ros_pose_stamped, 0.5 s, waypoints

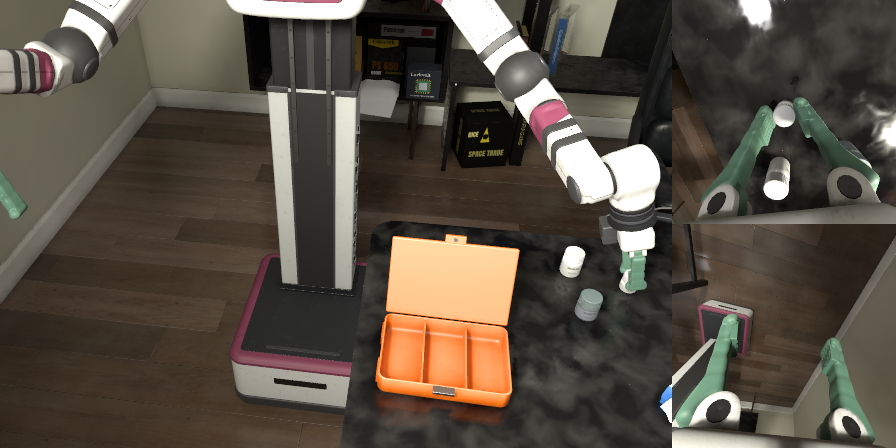R 532 -382 201, 0 0 -100, 0 -100 0, 100. L 362 613 37, -1 30 -95, 100 0 -1, 25. Camera 1148 225 724, -77 -11 -63, -14 99 0
right_pose: {position: {x: 0.5320, y: -0.3822, z: 0.2009}, orientation: {x: 1.000, y: 0.000, z: 0.000, w: 0.001}}
right_gripper: {position: 0.1000}
left_pose: {position: {x: 0.3624, y: 0.6128, z: 0.0374}, orientation: {x: -0.698, y: -0.700, z: -0.105, w: 0.113}}
left_gripper: {position: 0.0247}

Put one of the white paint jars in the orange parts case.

right_pose: {position: {x: 0.5319, y: -0.3823, z: 0.2010}, orientation: {x: 1.000, y: 0.000, z: 0.000, w: 0.001}}
left_pose: {position: {x: 0.4020, y: 0.5817, z: 0.0977}, orientation: {x: -0.724, y: -0.671, z: -0.116, w: 0.106}}
left_gripper: {position: 0.0000}
